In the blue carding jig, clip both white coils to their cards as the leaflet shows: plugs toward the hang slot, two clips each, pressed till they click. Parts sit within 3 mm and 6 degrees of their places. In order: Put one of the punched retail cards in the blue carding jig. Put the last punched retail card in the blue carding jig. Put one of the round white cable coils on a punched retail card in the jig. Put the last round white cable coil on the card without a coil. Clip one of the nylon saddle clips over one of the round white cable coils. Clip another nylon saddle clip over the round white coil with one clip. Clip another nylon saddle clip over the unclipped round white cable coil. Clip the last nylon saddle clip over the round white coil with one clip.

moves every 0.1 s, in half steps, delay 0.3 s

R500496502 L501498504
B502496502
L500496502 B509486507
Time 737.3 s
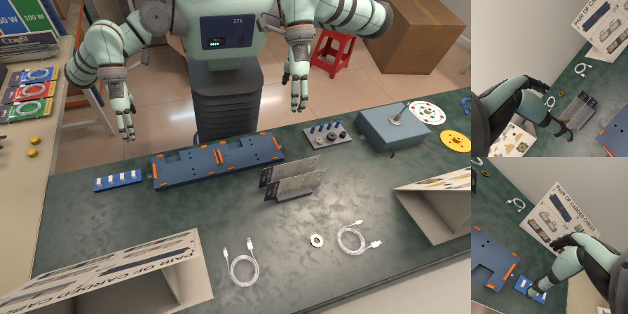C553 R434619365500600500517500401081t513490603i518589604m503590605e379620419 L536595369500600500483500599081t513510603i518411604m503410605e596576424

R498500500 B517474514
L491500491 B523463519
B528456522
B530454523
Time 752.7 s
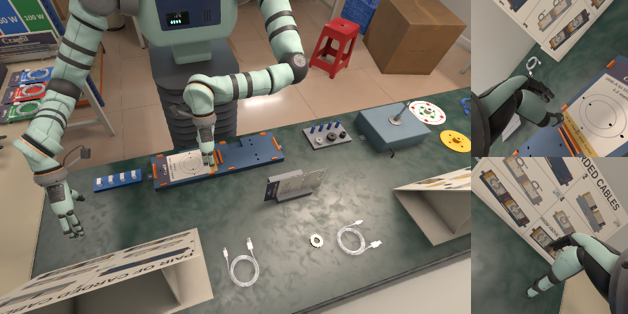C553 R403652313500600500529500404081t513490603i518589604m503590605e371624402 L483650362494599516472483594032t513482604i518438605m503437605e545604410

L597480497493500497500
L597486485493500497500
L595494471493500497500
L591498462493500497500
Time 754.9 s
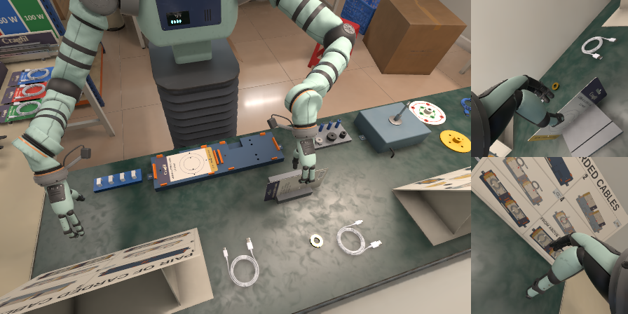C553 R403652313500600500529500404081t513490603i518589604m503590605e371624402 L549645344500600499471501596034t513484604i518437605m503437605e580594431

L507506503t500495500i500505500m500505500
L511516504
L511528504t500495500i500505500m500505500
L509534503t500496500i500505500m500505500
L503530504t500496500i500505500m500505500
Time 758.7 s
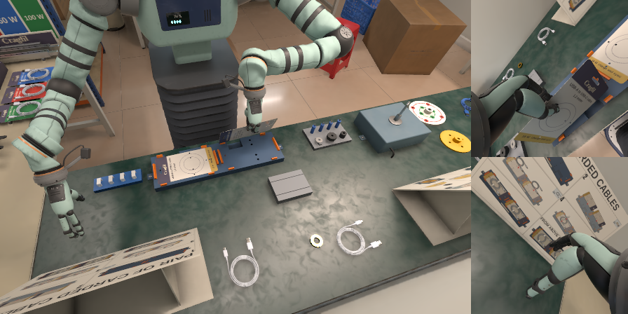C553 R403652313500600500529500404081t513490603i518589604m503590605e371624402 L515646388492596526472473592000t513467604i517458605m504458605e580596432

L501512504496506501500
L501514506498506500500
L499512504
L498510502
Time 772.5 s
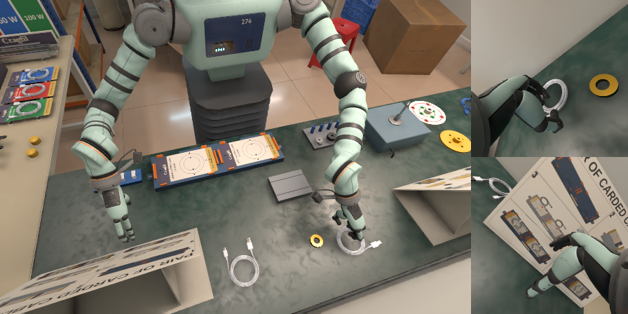C553 R436652310500600500529500404081t513490603i518589604m503590605e398636394 L584674313500600500440500580016t514481590i514440592m505464562e590614404

L503498504500498502500
hold
L501496504500500500500
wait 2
L501504504t500497500i500503500
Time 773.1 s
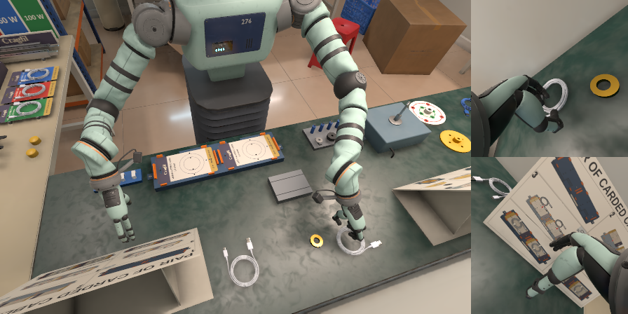C553 R436652310500600500529500404081t513490603i518589604m503590605e399636394 L584674314499600500439499580016t514481590i514440592m505464562e589614404

L501512504t501495500i501505500
L501518504i501505500
L501520504498500498500i500505500
L498516502i500505500
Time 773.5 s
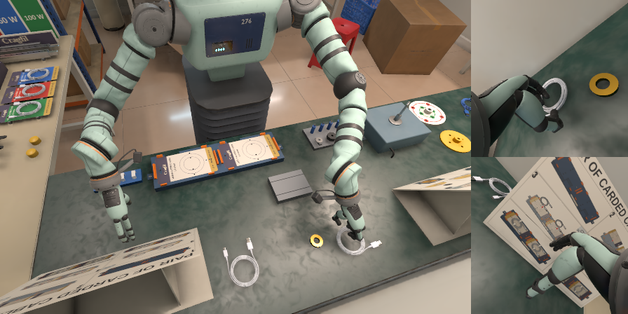C553 R436652310500600500529500404081t513490603i518589604m503590605e398636394 L584675314500600500440499580014t514479591i514442592m505464562e589615404

L500512502t500498500i501505500
Lt500498500i501505500
Lt500497500i501505500
L499502504t500497500i500505500
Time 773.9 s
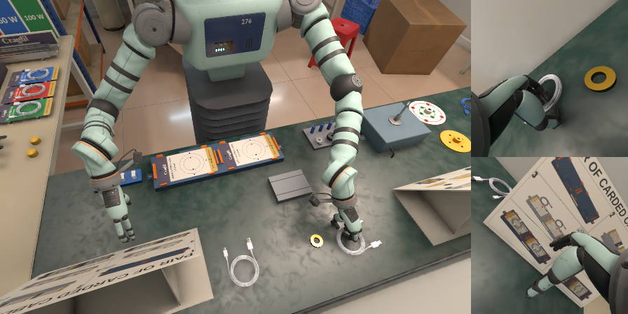C553 R436652310500600500529500404081t513490603i518589604m503590605e399636394 L584679314500600499440501580007t515476591i515448592m505464562e587617404

Lt500501500i499500500
Lt500499499i500502499m500500499
L501502504t501496498i501504498m500500497
Lt501494498i501505498
Li501505498m500500497
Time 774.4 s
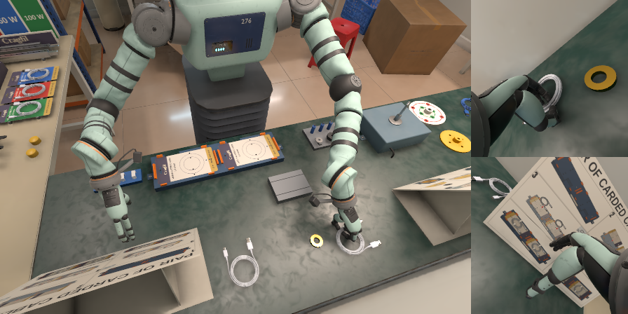C553 R436652311500600500529500404081t513490603i518589604m503590605e399636394 L584679314500600499440501580003t515474590i515452591m505464562e587617404

Lt500494498i501506498m500500497
hold
L499500506m500500497
L496496515i501506498
L492494528
L489494546t501494498m500500498e536504525
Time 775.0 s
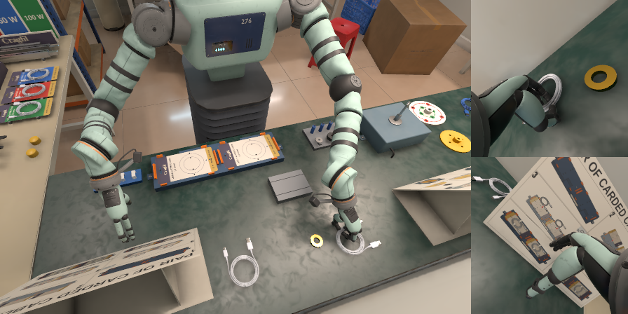C553 R436652310500600500529500404081t513490603i518589604m503590605e399636394 L585680314500600499440501580002t515472590i516453591m505463558e587617404

L485494559e544506534
L482496566
L481496564t501492497i501507496m500499499
L483496563
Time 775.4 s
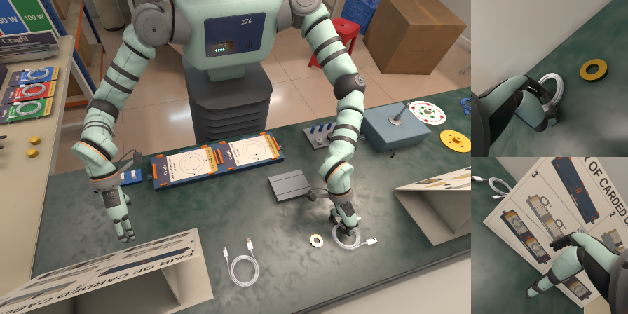C553 R436652310500600500529500404081t513490603i518589604m503590605e399636394 L583679319501600499440501580001t514472590i516453592m505463555e593618408

L481498564
L481498564
L483500561e523506529
L487502548
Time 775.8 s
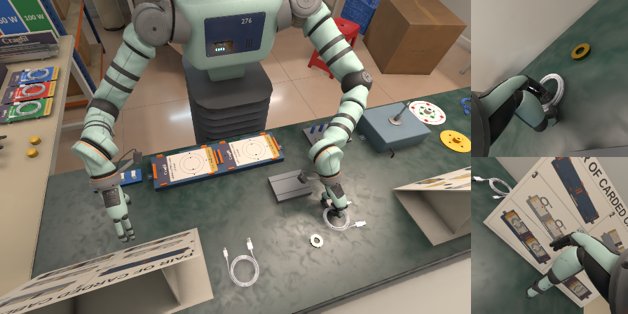C553 R436652310500600500529500404081t513490603i518589604m503590605e399636394 L579679333500600499440501580001t514472590i516453592m505463553e601621417

L491502534
L495502519
L499500508
hold
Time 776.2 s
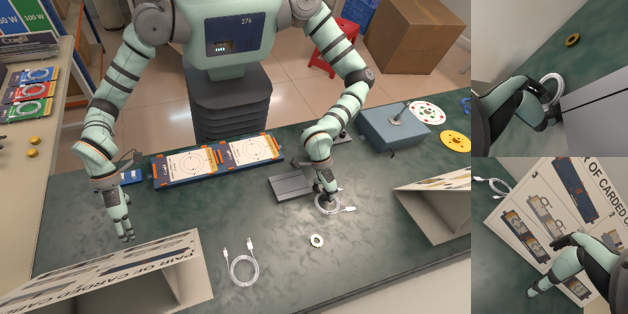C553 R436652311500600500529500404081t513490603i518589604m503590605e399636394 L575679344500600499440501580001t514472590i517453591m505463553e606623423

hold
Lt501496499i500504499
Lt499500500i500501500
Lt500501500i500499500
Lt500502500i500498500
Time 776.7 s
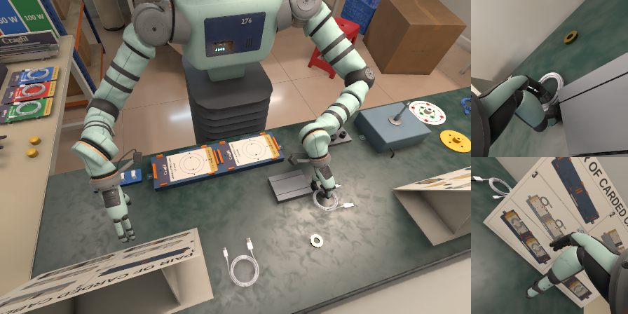C553 R436652310500600500529500404081t513490603i518589604m503590605e399636394 L574679347500600499440501580001t514472590i517453591m505463553e607624425

Lt500502500i500498500
Lt500503500i500497500
Lt500509500i499489500m500501503
Lt500510501i498487500m500500505
Lt500509501i498488500m500500505
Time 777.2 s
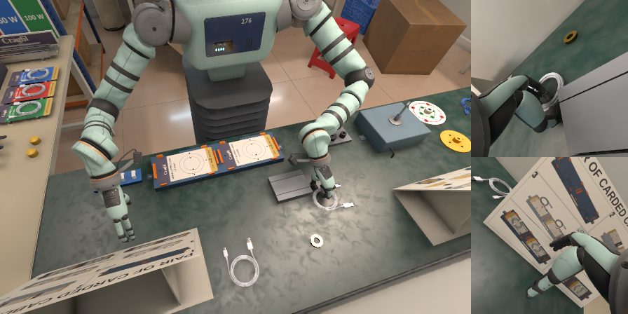C553 R436652310500600500529500404081t513490603i518589604m503590605e399636394 L574679347500600499440501580004t514474590i516452591m505463553e607624425

Lt500506500i497492500m500500505
Lt500501500i498498500m500500505
Lt500498500i499502500m500500503
Lt501494499i501506499m500500499
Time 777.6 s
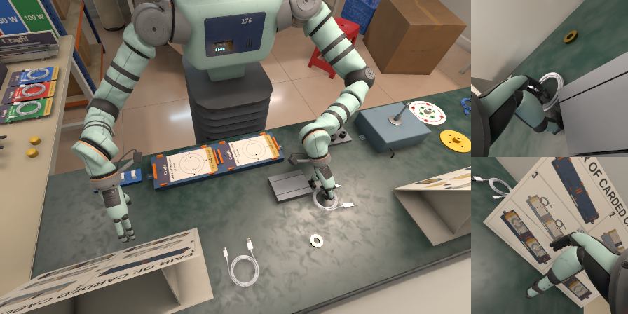C553 R436652310500600500529500404081t513490603i518589604m503590605e399636394 L574679347500600499440501580019t514483590i515440591m505463558e607624425

Lt500492499i501508499m500500497
Li501506499
Lt500495499i500504499m500500497
L500494502i500503499
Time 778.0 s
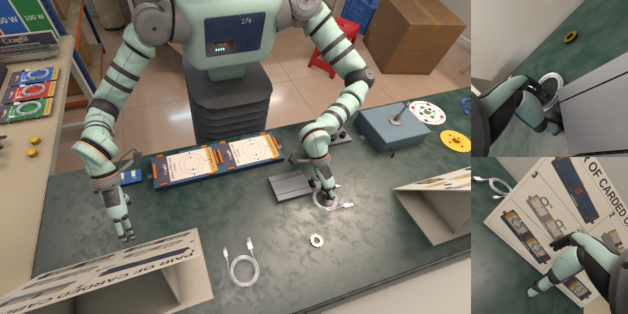C553 R436652310500600500529500404081t513490603i518589604m503590605e399636394 L574680347500600499440501580019t514483590i514440590m505463562e607624425

L500484502500502500500t501500500i500501500m500500499
L500472500500500500500t500504501i499497501m500500503
L504468499502492500500t500506501i499494502m500500505
L508470499502482502500t500505501
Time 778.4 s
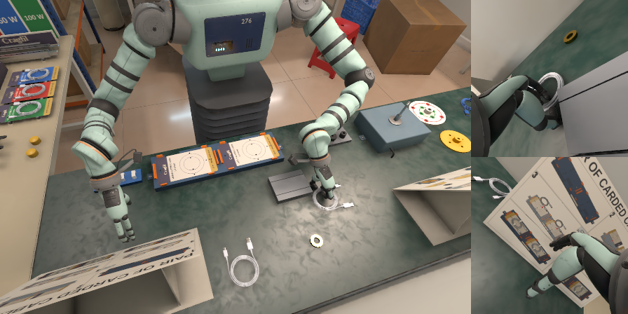C553 R436652310500600500529500404081t513490603i518589604m503590605e399636394 L574679347500600499440501580008t514475589i515446589m505463558e607624425

L512476498500474502500m500500502
L512484498500468500500
L512488496500464498500
L512490498500464498500
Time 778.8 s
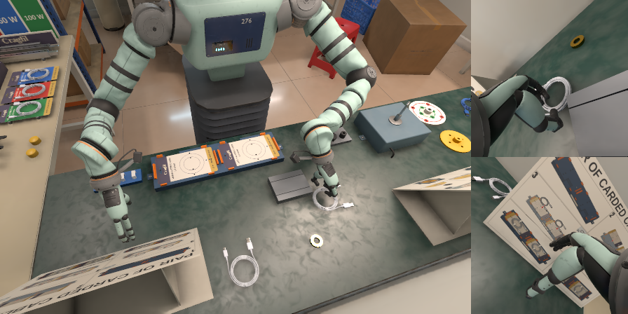C553 R436652310500600500529500404081t513490603i518589604m503590605e399636394 L575674347500600500435499576015t514480590i514442591m505463562e607622423

L512490498500464500500e479502479
L512492498500464500500
L512494498500464498500
L512498498500464498500
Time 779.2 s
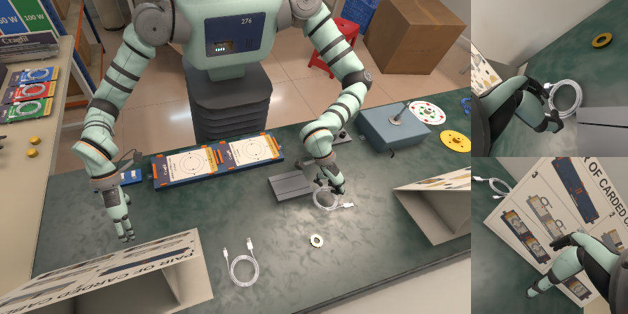C553 R436652310500600500529500404081t513490603i518589604m503590605e399636394 L578671346500600500417500556017t514481590i514441591m505463562e603624420

L514500498500464500500
L516500498500464500500
L516500498500464498500
L516502496500464498500
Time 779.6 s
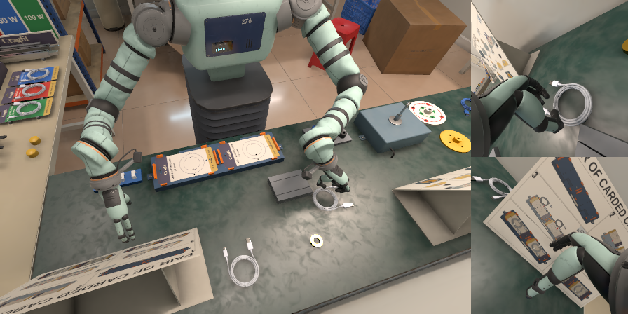C553 R436652310500600500529500404081t513490603i518589604m503590605e399636394 L580671345500600500405500531017t514481590i514441591m505463562e598625416

L516504498500464500500
L516504496498466500500e458516488
L514504496498470498500e445532494
L510506502500476498500e451526495
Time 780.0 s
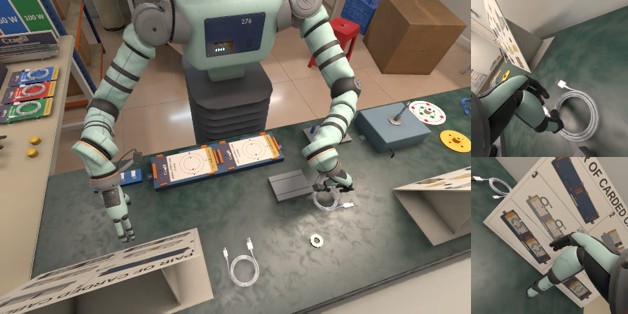C553 R436652310500600500529500404081t513490603i518589604m503590605e399636394 L584672344500600500400500503017t514481590i514441591m505463562e592625412

L507504503500488500500e473512496
hold
L501496504500500498500
L501496504
